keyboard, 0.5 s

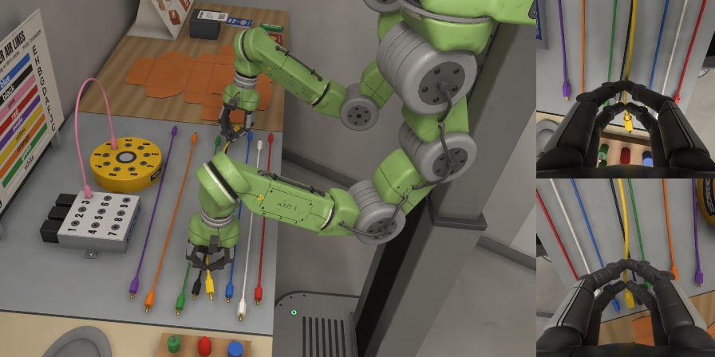R -29 761 1077, -14 98 -10, -96 -11 27, 0, tips 18 -4 148, 18 7 148, -18 7 148, -18 -8 148. L -55 756 637, -10 98 18, 99 9 6, 0, tips 18 4 147, 18 -6 148, -18 -7 148, -18 7 147. Base. Camera 839, 6 64 76, 100 -9 0

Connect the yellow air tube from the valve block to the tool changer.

R> a41 r26 s15 k8 e15 j11 L> a42 r26 w29 i12 q7 j6
